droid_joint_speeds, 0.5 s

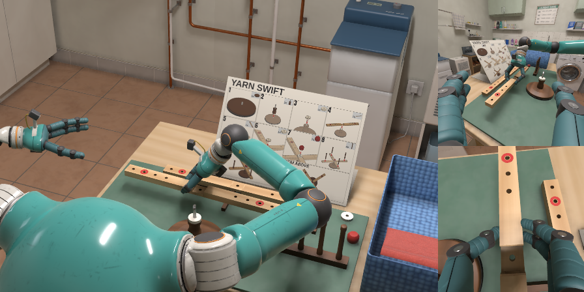R joints 91 49 -58 93 -83 67 -118, 536 4 76, 2 56 -83, 100 -4 0, 27, tips 0 -23 144, 12 22 146, -12 22 146. L joints 28 37 40 120 -68 81 -126, 429 267 231, 43 -90 -7, -90 -43 0, 126, tips 0 75 145, 12 -74 147, -12 -74 147. Torso joints 417. Base. Camera -824 -557 1225, 78 27 -57, 34 -94 2

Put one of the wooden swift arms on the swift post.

[0.10, 0.12, 0.14, 0.32, 0.37, 0.33, -0.33, 0.90, 0.000, 0.000, 0.000, 0.000, 0.000, 0.000, 0.000, 0.000, 0.000, 0.00, 0.00, 0.00, 0.00, 0.00, 0.00, 0.00, 0.00, 0.000, 0.000, 0.000, 0.000, 0.000, 0.000, 0.000, 0.000, 0.000, 0.000, 0.000, 0.000, 0.000]
